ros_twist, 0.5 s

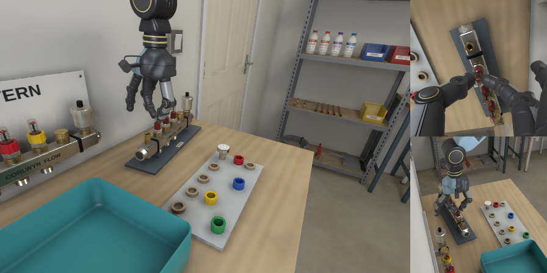R 834 -21 144, 1 0 -100, 99 -10 1, 10, tips 0 -17 175, 30 94 176, 0 16 178, -30 95 177. Camera 383 385 378, 50 -74 -45, -80 -59 7

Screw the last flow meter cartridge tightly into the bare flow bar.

twist: {linear: {x: 0.001, y: 0.000, z: -0.001}, angular: {x: 0.00, y: 0.00, z: 0.00}}
gripper: {position: 0.019}
thumb: {thumb_x: 0.000, thumb_y: -0.021, thumb_z: 0.003}
index: {index_x: 0.000, index_y: 0.014, index_z: -0.007}
middle: {middle_x: 0.000, middle_y: 0.024, middle_z: 0.005}
ring: {ring_x: 0.000, ring_y: 0.014, ring_z: -0.007}
